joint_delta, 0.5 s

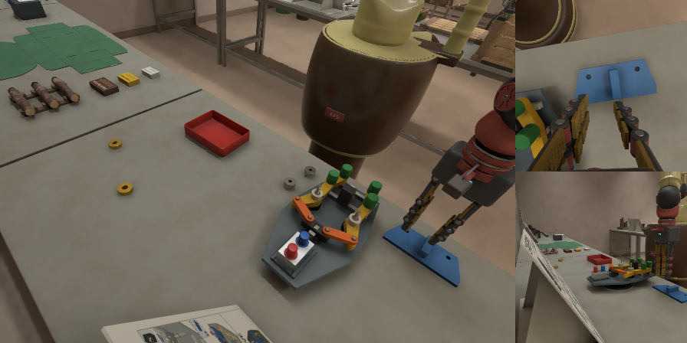R joints -37 25 38 90 0 26 -131, 468 327 83, 1 1 -100, 21 98 1, 37. Torso joints 273. Base. Camera 927 226 504, -60 -39 -70, -61 79 8

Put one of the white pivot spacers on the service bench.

R596453478521494553606500 B500500500
